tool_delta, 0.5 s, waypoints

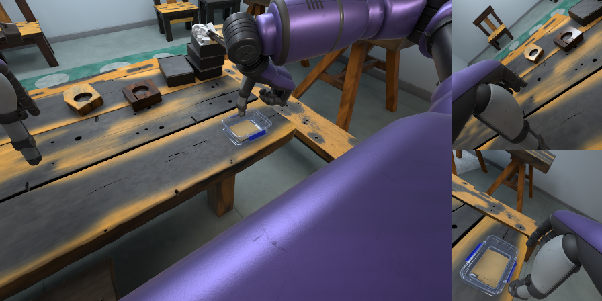R 123 483 691, -10 98 15, 84 0 54, 73, tips 27 14 218, 27 150 219, 11 76 130, -17 70 116, -37 68 104. L -479 359 404, 0 100 0, 56 0 -83, 168, tips 26 19 216, 37 -182 218, 7 -183 219, -22 -184 213, -49 -181 180. Camera 691, 1 73 69, 100 -1 0

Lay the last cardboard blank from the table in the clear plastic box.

R493498492500497500501t500500500i500499500m500500500r500500499l500500500 L500500499500500500500
